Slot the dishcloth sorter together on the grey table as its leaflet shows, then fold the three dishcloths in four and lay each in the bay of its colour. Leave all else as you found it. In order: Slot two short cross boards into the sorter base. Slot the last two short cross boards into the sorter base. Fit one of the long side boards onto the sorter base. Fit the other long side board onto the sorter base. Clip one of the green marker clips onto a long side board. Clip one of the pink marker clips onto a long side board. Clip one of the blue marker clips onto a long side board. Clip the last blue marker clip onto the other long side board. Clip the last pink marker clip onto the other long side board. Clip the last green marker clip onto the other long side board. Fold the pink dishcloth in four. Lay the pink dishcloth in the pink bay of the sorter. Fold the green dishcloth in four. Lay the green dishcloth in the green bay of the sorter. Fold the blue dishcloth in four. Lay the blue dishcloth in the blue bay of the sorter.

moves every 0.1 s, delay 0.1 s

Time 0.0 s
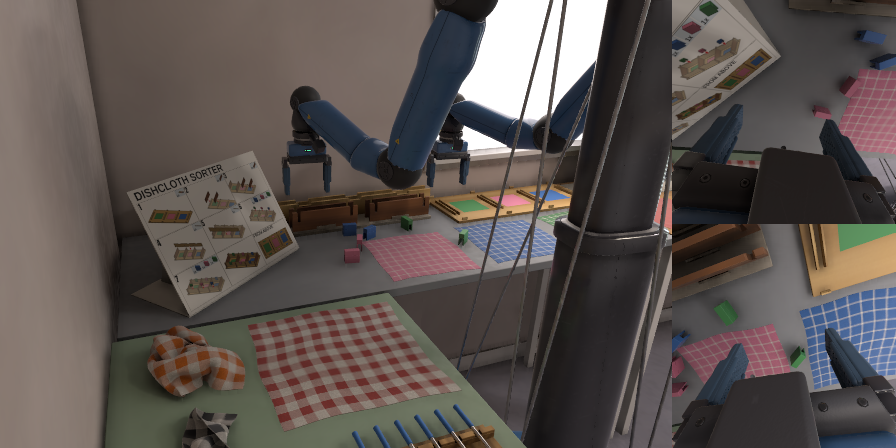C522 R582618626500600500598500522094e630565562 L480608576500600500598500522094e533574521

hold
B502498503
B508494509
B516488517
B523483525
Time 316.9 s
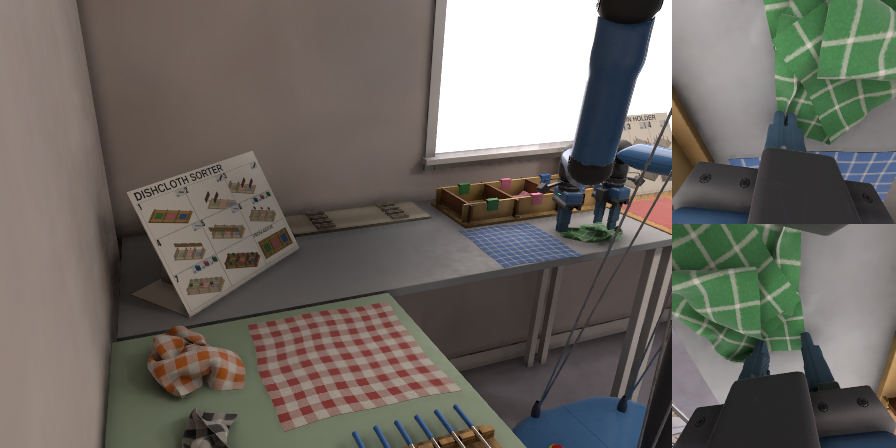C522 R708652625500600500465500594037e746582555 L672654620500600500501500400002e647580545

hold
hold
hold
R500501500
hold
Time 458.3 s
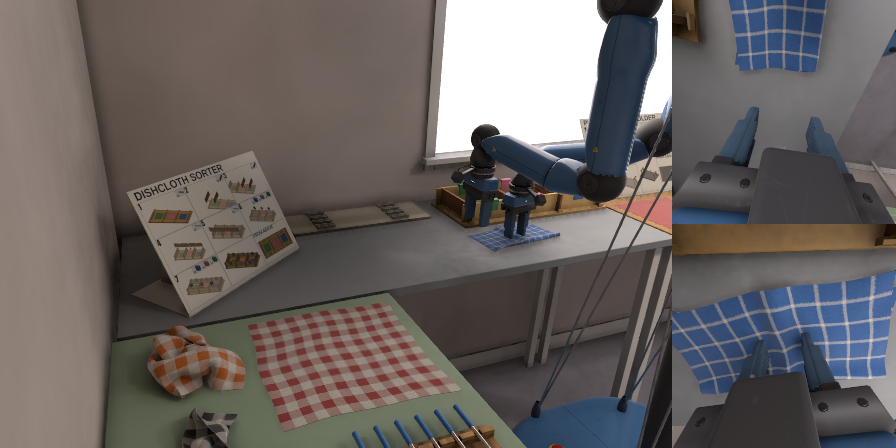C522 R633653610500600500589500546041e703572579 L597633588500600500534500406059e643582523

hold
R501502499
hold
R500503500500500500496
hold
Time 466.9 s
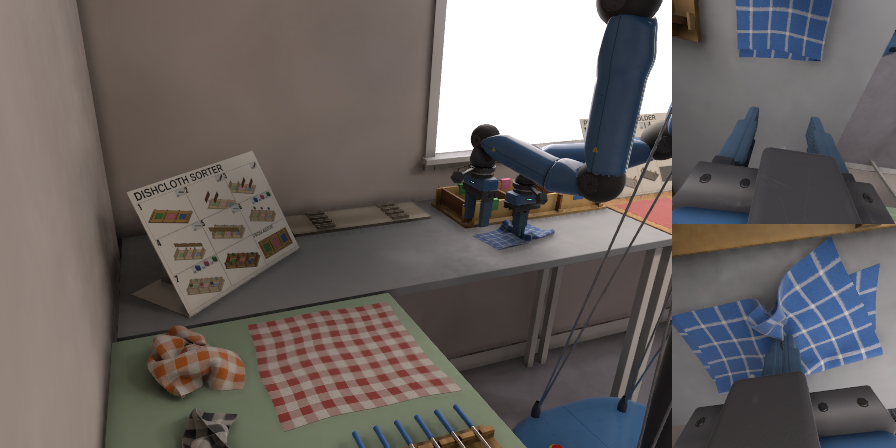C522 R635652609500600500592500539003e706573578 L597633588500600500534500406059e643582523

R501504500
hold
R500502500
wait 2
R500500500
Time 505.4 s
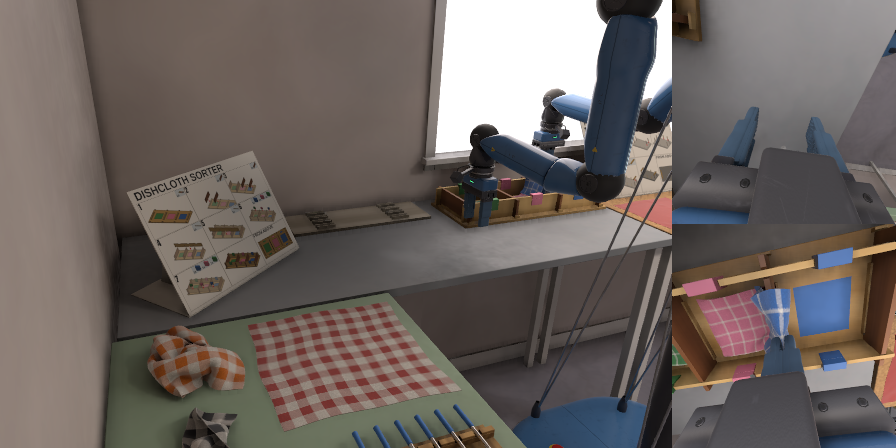C522 R680624681500600500595500531003e717564610 L596633588500600500534500406059e643582523

R512509503500500501500
R511511503
R511511503500499501500
R511510503501499501500
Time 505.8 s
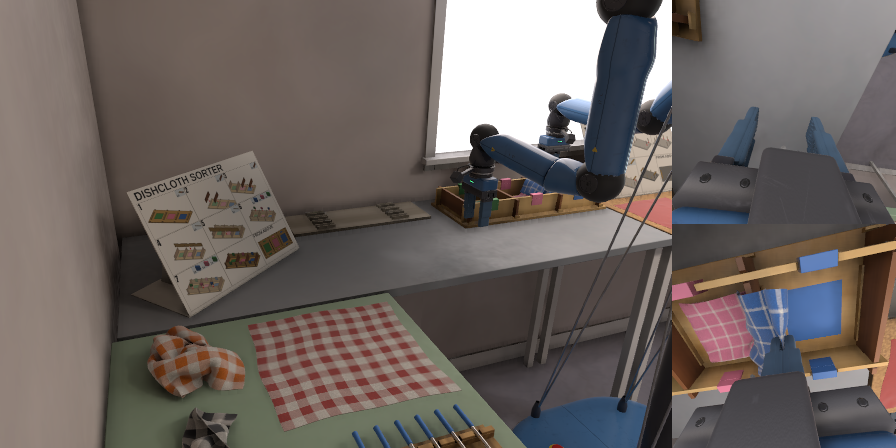C522 R684628682499600500595501532004e719565610 L596633588500600500534500406059e643582523

R511511503500500502500
R511511503500500502500
R510510503500500502500
R510511503500500503500
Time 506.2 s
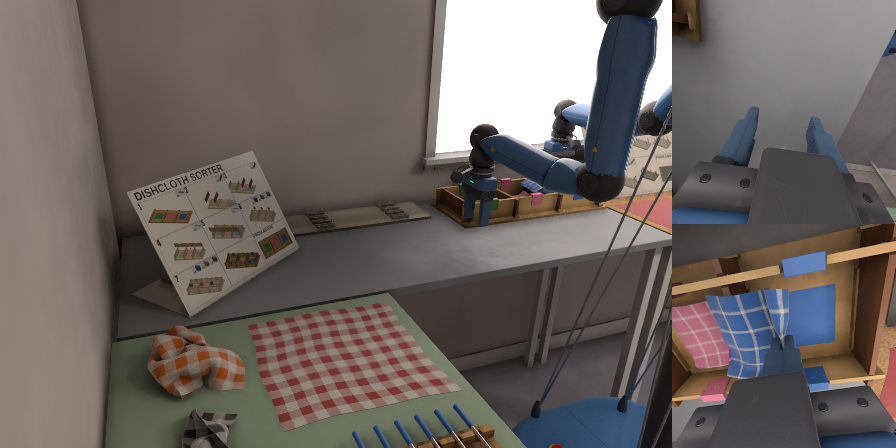C522 R689633683497600500595503532004e722566610 L596633588500600500534500406059e643582523

R510511503500500503500
R511510503500500503500
R511509503500500503500
R512509503499501503500
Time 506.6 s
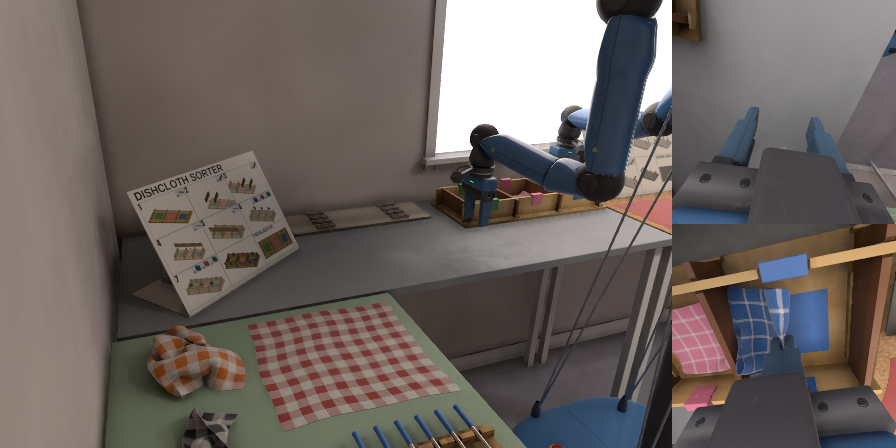C522 R693638685492600499594508532003e725566611 L596633588500600500534500406059e643582523

R512508504499500503500
R512507504500500503500
R512507504500500503500
R512508504499500504500
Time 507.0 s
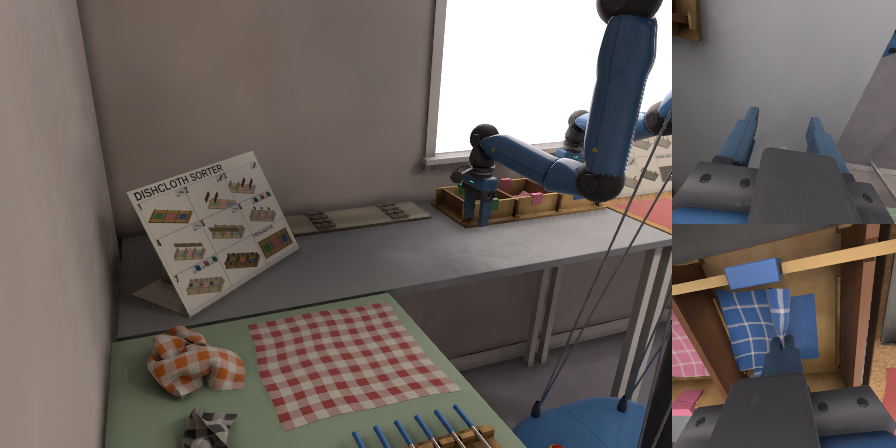C522 R699642686488599499594512532003e728566612 L596633588500600500534500406059e643582523

R512507505499500504500
R512507505500501503500
R509506503
R508506502500500501500
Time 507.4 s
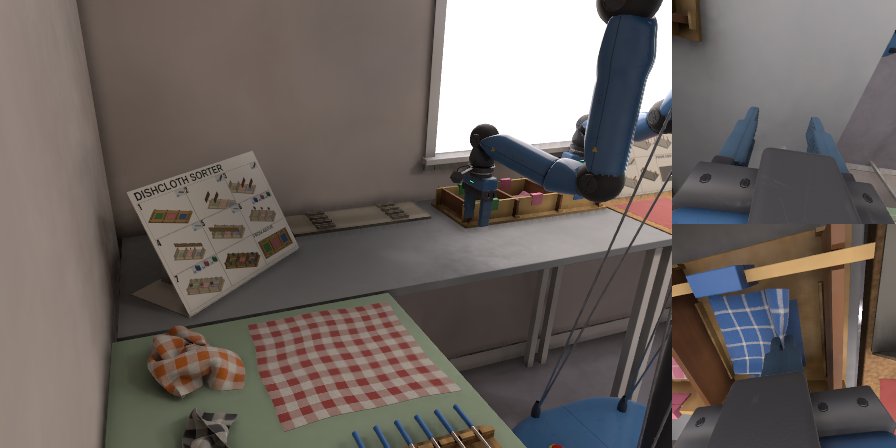C522 R704646688483598498593517531003e731564615 L596633588500600500534500406059e643582523

R505504501
R502502501
R501501501
hold
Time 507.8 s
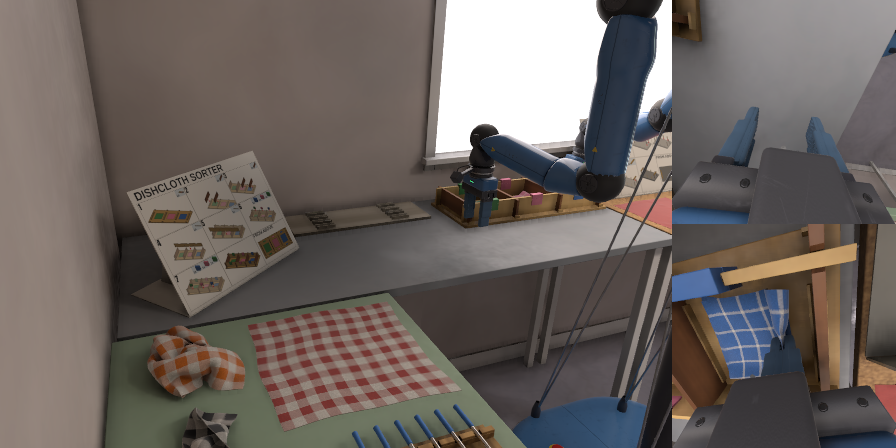C522 R706647689482598498593518532003e731564616 L596633588500600500534500406059e643582523

hold
hold
R499498499500500500510
R498498499500500500515
R498498499
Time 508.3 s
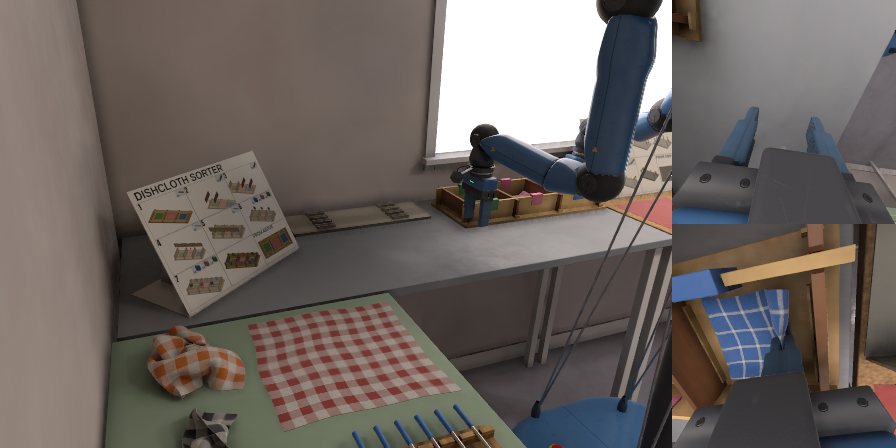C522 R705647689482598498593518532003e731564616 L596633588500600500534500406059e643582523

hold
hold
hold
R500499500
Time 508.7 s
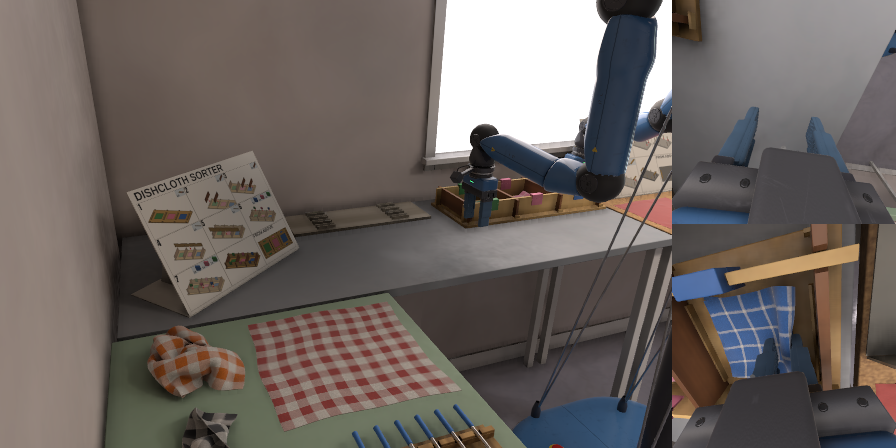C522 R705646689482598498593518532019e731564615 L596633588500600500534500406059e643582523

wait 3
R500497500
R500494500
R500488499
R499483499
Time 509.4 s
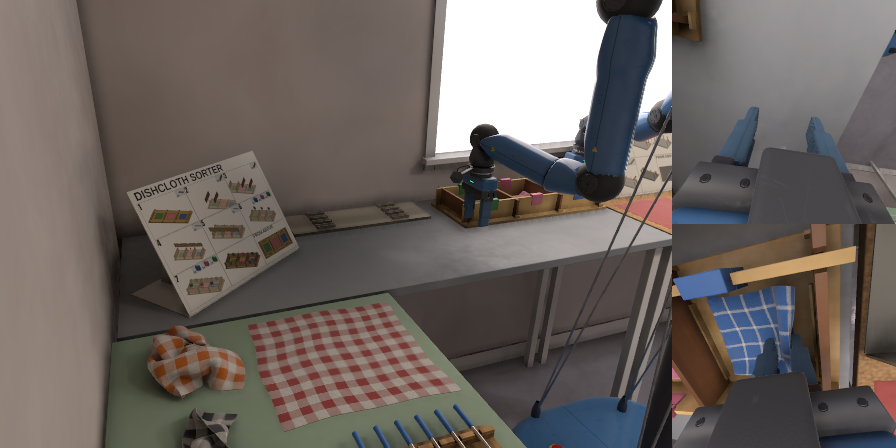C522 R705643689482598498593518532019e731565614 L596633588500600500534500406059e643582523

R499479499
R499477498500500499504
R498479494500500497500
R498482491501499494508
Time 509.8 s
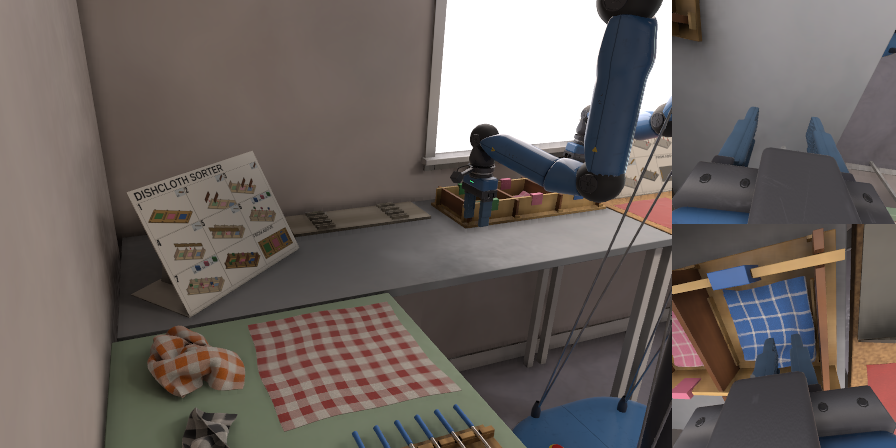C522 R704634687484599498594516532018e731567611 L596633588500600500534500406059e643582523

R497483489501499492500
R497484488501499491506
R498487490501499492500
R499490492500500494500
